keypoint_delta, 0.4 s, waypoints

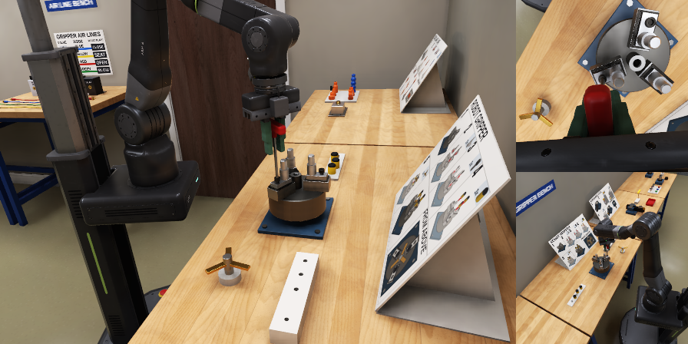R 11 294 774, 0 100 0, 90 0 43, 17. Base. Camera 495, -3 41 91, 100 8 0

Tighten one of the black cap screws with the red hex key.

R500500499515499525484499475 B500500500
